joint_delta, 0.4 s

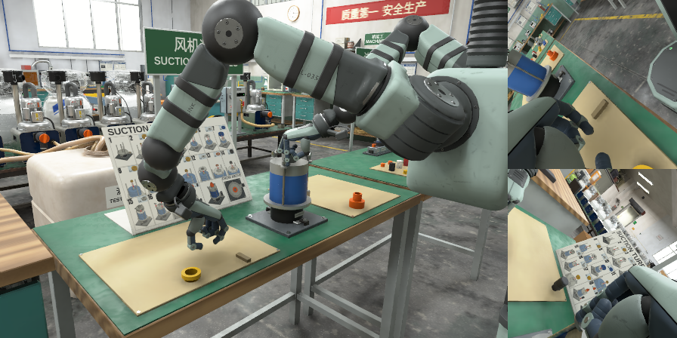R joints 128 13 54 123 25 31 -29, 459 59 184, 23 18 -96, 73 62 30, 0, tips 18 37 67, 15 36 103, 5 37 62, -8 34 56. L joints 128 38 -16 93 -29 -48 -113, 413 351 58, 0 0 -100, 4 100 0, 15, tips 14 -20 90, 14 -59 92, 6 -37 63, -8 -34 55. Torso joints 744. Base. Camera -165 770 416, 70 -67 -26, -69 -73 1

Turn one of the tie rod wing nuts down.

R483492501455489478477500t500500500i499504502m500500500r500499500 L499499501499500500501501t500500500i500500500m500500500r500500500 B500500500
